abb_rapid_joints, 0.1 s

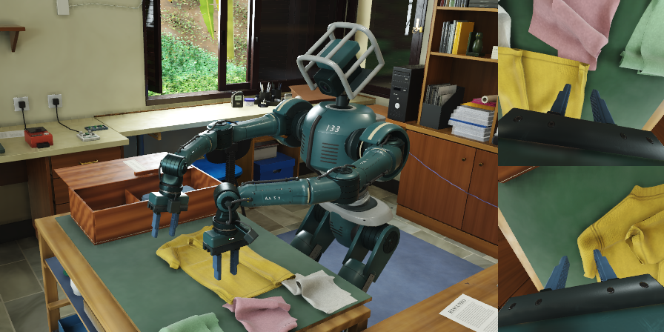R joints 87 5 -92 41 83 -78 -53, 655 -78 91, 19 0 -98, -98 1 -19, 46. L joints 87 22 -90 49 89 -87 -63, 620 209 89, 0 0 -100, 100 -1 0, 38. Torso joints 343. Base. Camera 1245 1151 764, -56 -76 -32, -81 58 3
T_ROB_R: MoveAbsJ [87.2,5.0,-91.7,40.6,83.1,-77.7,-53.0], vmax, fine, tool0;
T_ROB_R: g_MoveTo 46.3;
T_ROB_L: MoveAbsJ [86.9,22.0,-90.3,49.0,88.7,-87.3,-63.3], vmax, fine, tool0;
T_ROB_L: g_MoveTo 37.6;
Set_torso [343.4];
Set_base [0.0,0.0,0.0];

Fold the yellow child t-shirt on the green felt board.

T_ROB_R: MoveAbsJ [84.6,2.7,-91.7,35.6,82.1,-75.1,-55.4], vmax, fine, tool0;
T_ROB_L: MoveAbsJ [84.2,20.9,-90.3,46.7,87.4,-84.6,-64.4], vmax, fine, tool0;
